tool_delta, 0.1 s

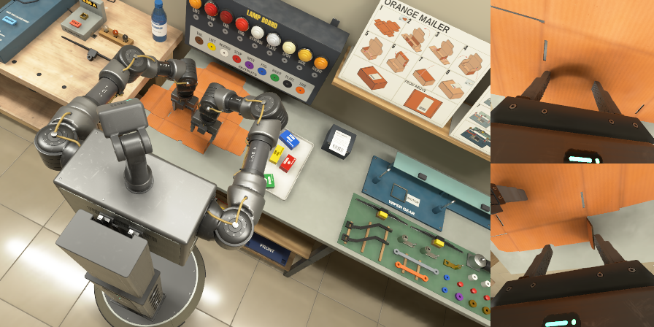R 56 1283 789, -9 100 4, 91 10 -41, 80. L -29 1354 940, 0 100 1, 91 0 -42, 80. Base. Camera 1369, 16 88 46, 98 -18 0

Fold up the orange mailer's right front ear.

R502466515509500500499 L500500507500499500500 B500500500
